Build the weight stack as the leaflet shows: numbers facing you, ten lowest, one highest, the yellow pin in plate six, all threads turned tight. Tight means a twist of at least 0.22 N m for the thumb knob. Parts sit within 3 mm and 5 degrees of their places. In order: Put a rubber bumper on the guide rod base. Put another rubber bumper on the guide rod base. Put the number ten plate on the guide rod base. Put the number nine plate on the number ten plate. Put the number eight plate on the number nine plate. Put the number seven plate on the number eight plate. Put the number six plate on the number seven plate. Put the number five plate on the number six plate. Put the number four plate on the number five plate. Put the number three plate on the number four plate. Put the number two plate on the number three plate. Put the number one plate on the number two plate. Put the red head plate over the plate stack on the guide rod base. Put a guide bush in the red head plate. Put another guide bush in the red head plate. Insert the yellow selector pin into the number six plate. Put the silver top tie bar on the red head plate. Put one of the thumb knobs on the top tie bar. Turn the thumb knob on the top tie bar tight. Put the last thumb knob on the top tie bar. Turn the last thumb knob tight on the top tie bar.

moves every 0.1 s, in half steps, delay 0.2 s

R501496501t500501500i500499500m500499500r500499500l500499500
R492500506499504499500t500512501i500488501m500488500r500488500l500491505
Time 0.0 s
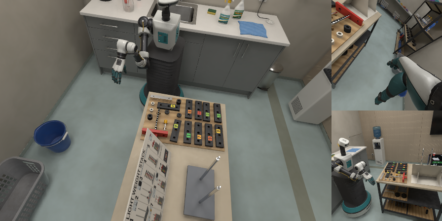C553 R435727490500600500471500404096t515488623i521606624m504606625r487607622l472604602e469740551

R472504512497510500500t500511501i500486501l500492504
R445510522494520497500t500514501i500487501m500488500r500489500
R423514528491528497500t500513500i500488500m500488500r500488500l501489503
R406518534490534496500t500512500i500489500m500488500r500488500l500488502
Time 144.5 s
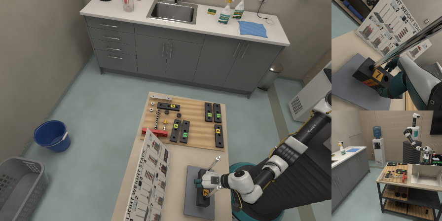C553 R565732305498599511401496515062t515508625i524585625m506585626r490542558l478540553e661694334

R506456494500498500500r500499504l500500503
R518440490500490494500t501505500i500497500m500497499r500499502l500500501
R532440487498480487500t501500500i500499500m500499500r500499502l501499502
R542454491500472483500t501500500
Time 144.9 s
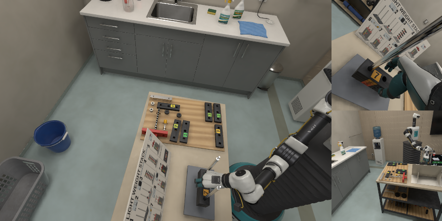C553 R566728305498599511401496515061t515509625i524584625m506585626r490541564l478540558e661693333

R548472497498466482500t500499500
R547484501498464482500
R542492505500464483500
R540498508500462486500
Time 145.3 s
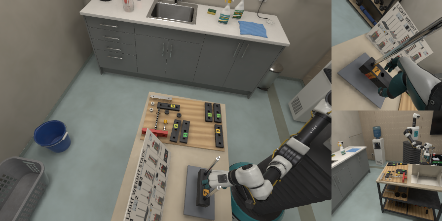C553 R573719303506599510400507497058t515510625i524583625m506584626r490540566l479539560e663694332

R537500511498462487500
R536504515498462490500
R533506518498460493500
R533510521497460494500
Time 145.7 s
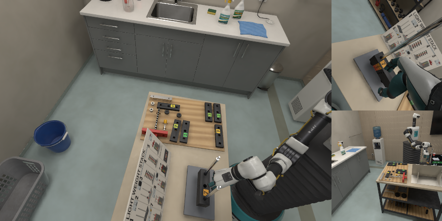C553 R581719304514598512406516471058t515510625i524583625m506584626r490540566l479539560e665697335

R531508525497460494500
R529510528497462494500
R527512529496462496500
R529514531497460497500
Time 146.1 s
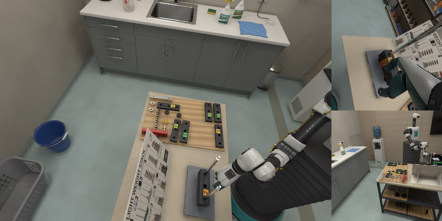C553 R588721309514598514419520445058t515510625i524583625m506584626r490540566l479539560e667701342

R529514531496460499500
R527514532496460499500
R526514534496460499500
R527514535496460499500
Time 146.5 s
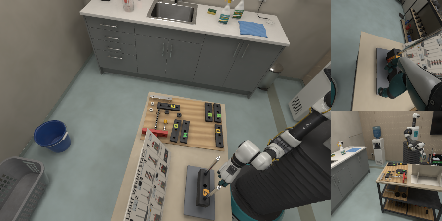C553 R593725315511598516438520424058t515510625i524583625m506584626r490540566l479539560e668705351

R527516535496462499500
R529516536496462499500
R527514535496460499500
R527514538496460499500
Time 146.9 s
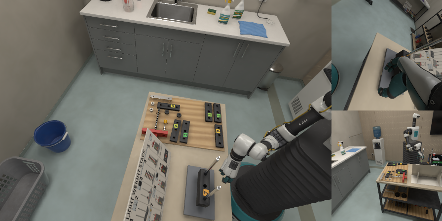C553 R598728322507598516462517409058t515510625i524583625m506584626r490540566l479539560e668708364

R527514538496460499500
R527514538497460500500
R527514538497460500500
R527514538496462499500
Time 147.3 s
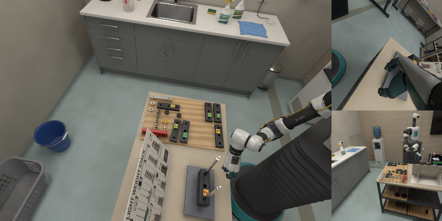C553 R603732330503599515489515402058t515510625i524583625m506584626r490540566l479539560e668709378

R527514541496462499500
R527514541494460500500
R527514541494460500500
R527514541494460500500
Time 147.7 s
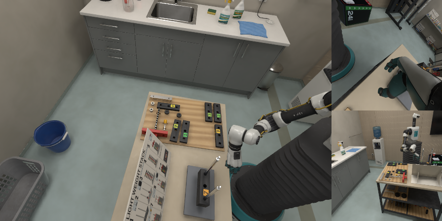C553 R608735338500599513516513402058t515510625i524583625m506584626r490540566l479539560e668707390

R529514542496460499500
R529512542496460499500
R527512543494462500500
R527512543493462499500
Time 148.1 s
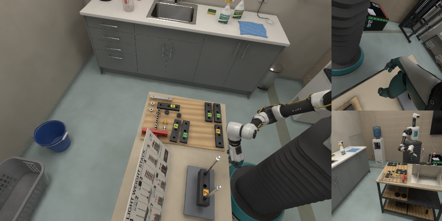C553 R614739347496600508543509410058t515510625i524583625m506584626r490540566l479539560e669704402

R527512543493460499500
R527510543493460499500
R529510545494462500500
R527510546494462500500
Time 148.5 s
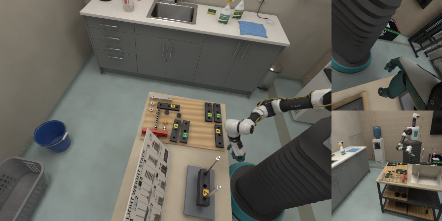C553 R619742356495600502567505426058t515510625i524583625m506584626r490540566l479539560e669699412

R527510543493462499500
R522508538494466497500
R519506532496472499500
R514504522497480500500
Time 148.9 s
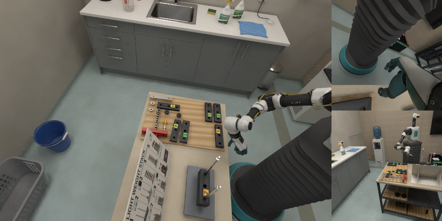C553 R625744365495600496584502446058t515510625i524583625m506584626r490540566l479539560e670694420

R510502515497486500500
R506500506
hold
R501498499
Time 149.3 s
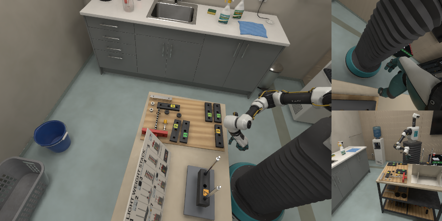C553 R628746370496600492592500460058t515510625i524583625m506584626r490540566l479539560e671692423

hold
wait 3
R497500497
hold
hold
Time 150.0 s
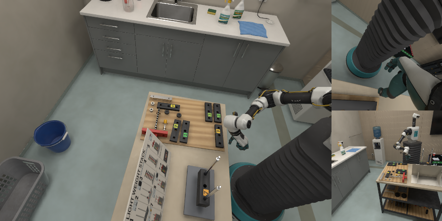C553 R628746371496600492592500461058t515510625i524583625m506584626r490540566l479539560e671692424

hold
B500499501
B498495504
B495489509
B492483514
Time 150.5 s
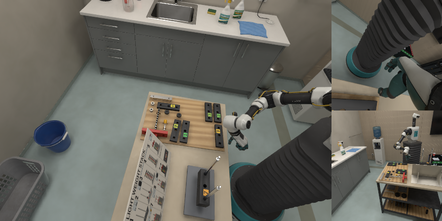C553 R627746370496600492592500461058t515510625i524583625m506584626r490540566l479539560e671692423

B490477519
B488471523
B486467526
B485464529
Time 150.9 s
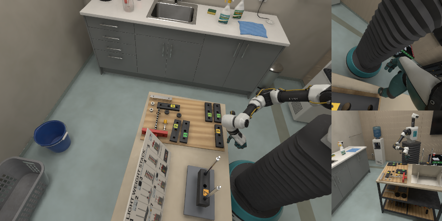C553 R625746374497600492594500465058t515510625i524583625m506584626r490540566l479539560e666692428

B484462531
B483461532
B483461532
B484462531
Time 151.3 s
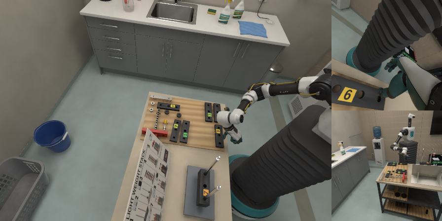C553 R620746381497600492596500472058t515510625i524583625m506584626r490540566l479539560e656692438

B485463529
B486467527
B488472523
B490477519
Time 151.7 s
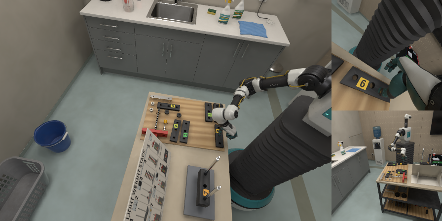C553 R614746389498600491598500481058t515510625i524583625m506584626r490540566l479539560e645692449

B493482514
B495488509
B498495505
hold
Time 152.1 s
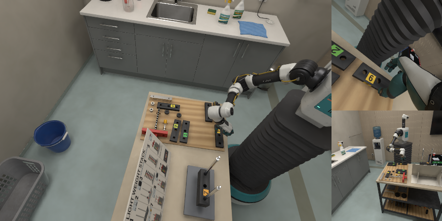C553 R609746393499600491599500487058t515510625i524583625m506584626r490540566l479539560e637692455

hold
hold
hold
hold
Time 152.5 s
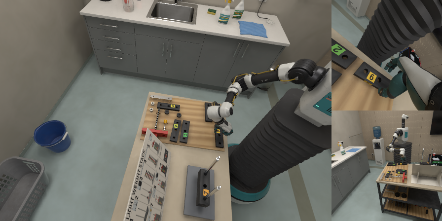C553 R609746393499600491599500488058t515510625i524583625m506584626r490540566l479539560e636692455

hold
hold
hold
R503512500
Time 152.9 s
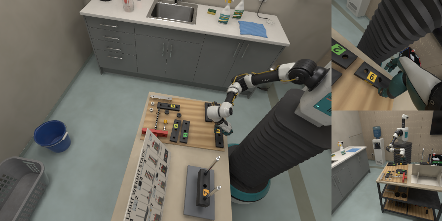C553 R608746393499600491599500488058t515510625i524583625m506584626r490540566l479539560e636692455

R503526500
R503534500
R501532499500498500500
R501528496
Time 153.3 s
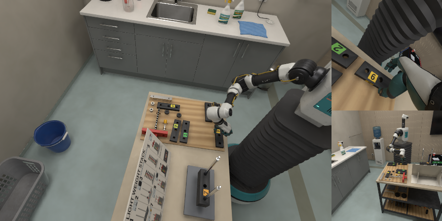C553 R609749393499600491599500488058t515510625i524583625m506584626r490540566l479539560e637694454

R501522496
R501512496
hold
hold
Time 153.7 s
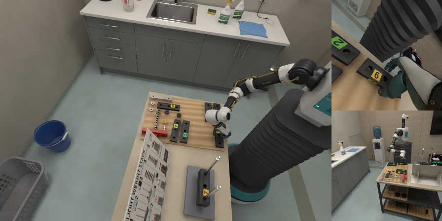C553 R609755393499600491599500489058t515510625i524583625m506584626r490540566l479539560e640698450

R500498500t500505500i500495500m500495500
hold
Ri500495500m500495500
Rt500504500i500495500m500494500
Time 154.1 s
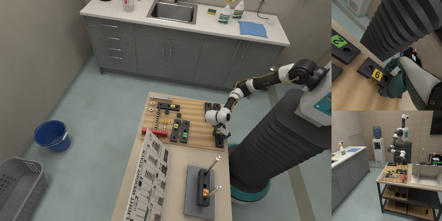C553 R609756393499600491599500489054t515512625i524581625m506581626r490540566l479539560e641699450

Rt500504500i500495500m500494500
Rt500501500i500499500m500499500
Rt500512498i499495499m500495498r500500499l500501499
Rt501524495i499489498m500489496r500500497l500500497
Rt502532492i499485497m500485495
Ri499485497r500500497l501500497
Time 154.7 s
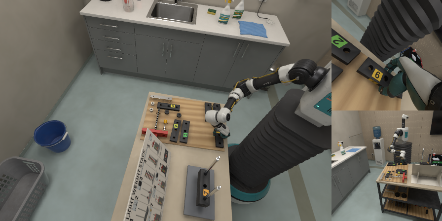C553 R609756393499600491599500489047t515515625i524577626m506577626r490540566l479539560e641699450

Rt502531491i499483496m500483495r500500497l501501497
Rr500500497
Rm499483495r500500497l500500498
Rr500500497l500500498
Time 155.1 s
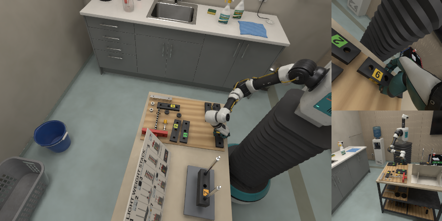C553 R609756393499600491599500489043t515518624i524576625m507576625r490540562l479539556e641699449

hold
hold
R500492500i498483497r500501498l500501498
hold
hold
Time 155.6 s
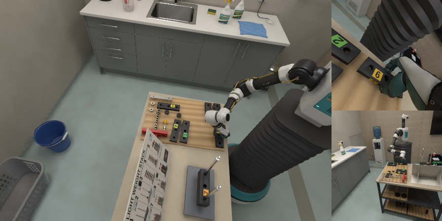C553 R609756393500600491599499489043t515518624i524576625m506576625r490540558l479540553e641699449

Rt502531491r499502499l500501499
hold
hold
R501482499
R501466499
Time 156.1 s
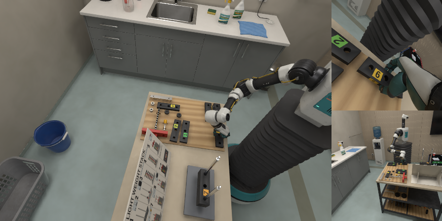C553 R609756393499600491599500489043t516518624i524576626m506576625r490542556l478542551e641699450

R500444497501502501500
R497422492501506501500
R488410475501516504500
R481410459503528506500
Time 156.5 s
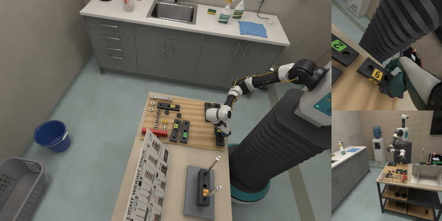C553 R608750393499600492599500488043t516518624i524576626m506576625r490542556l478542551e639696452

R475418451503536506500
R475430451503538506500
R475440451503540506500
R474446452500540506500
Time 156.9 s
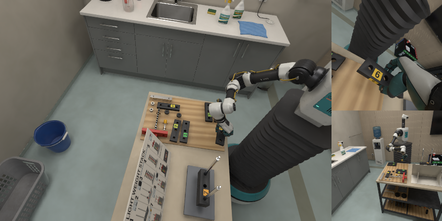C553 R604734385494600495595504468043t516518624i524576626m506576626r490542556l478542551e630688455

R475448454500540506500
R475448456500540506500
R475450454500540506500
R474450455499540507500
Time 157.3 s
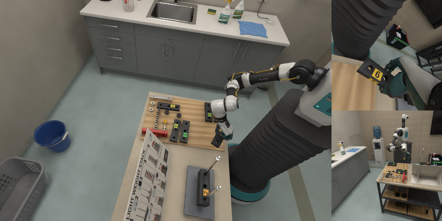C553 R598724376489599499582508443043t516518624i524576626m506576626r490542556l478542551e626687452

R475452456497540506500
R475450459497540506500
R477450461497540506500
R477450461497540506500
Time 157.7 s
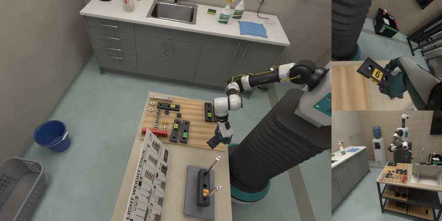C553 R592716367486599501562510422043t516518624i524576626m506576626r490542556l478542551e624688446

R477450464496540504500
R478450465496540504500
R478450468494540506500
R481448468494540506500
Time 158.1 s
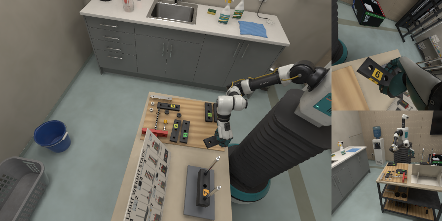C553 R586707360484599504537510408043t516518624i524576626m506576626r490542556l478542551e624691438

R483448472492540506500
R484446473492538506500
R487446476492538506500
R488444478492538506500
